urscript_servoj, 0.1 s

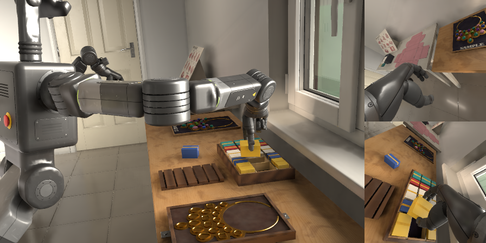R joints 111 85 -107 86 118 -59 -48, 472 -487 99, -1 0 -100, 76 64 0, 49, tips 15 14 124, 24 78 125, 6 79 125, -10 43 56, -22 42 51. L joints 55 47 -19 115 49 -102 31, 516 300 172, 0 0 -100, -100 0 0, 47, tips 15 -16 125, 24 -78 125, 6 -78 126, -10 -40 66, -22 -39 59. Torso joints 192. Base. Camera -340 -1070 466, 65 71 -28, 72 -69 -8
servoj([1.9358, 1.4833, -1.8634, 1.4932, 2.0657, -1.0273, -0.8421]) # right
rq_move(124) # right
set_thumb([0.015, 0.014, 0.124]) # right
set_index([0.024, 0.078, 0.125]) # right
set_middle([0.006, 0.079, 0.125]) # right
set_ring([-0.010, 0.043, 0.056]) # right
set_little([-0.022, 0.042, 0.051]) # right
servoj([0.9582, 0.8219, -0.3339, 2.0049, 0.8485, -1.7782, 0.5483]) # left
rq_move(129) # left
set_thumb([0.015, -0.016, 0.125]) # left
set_index([0.024, -0.078, 0.125]) # left
set_middle([0.006, -0.078, 0.126]) # left
set_ring([-0.010, -0.040, 0.066]) # left
set_little([-0.022, -0.039, 0.059]) # left
set_torso([0.192])
set_base([0.000, 0.000, 0.0000])

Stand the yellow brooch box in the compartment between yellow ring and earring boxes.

servoj([1.8781, 1.4209, -1.8420, 1.2451, 2.2350, -1.1943, -1.2241]) # right
rq_move(163) # right
set_thumb([0.016, 0.023, 0.123]) # right
set_index([0.023, 0.074, 0.125]) # right
set_middle([0.006, 0.074, 0.125]) # right
set_ring([-0.011, 0.043, 0.056]) # right
set_index([0.024, -0.078, 0.126]) # left
set_little([-0.021, -0.039, 0.058]) # left
set_base([0.000, 0.000, 0.0002])
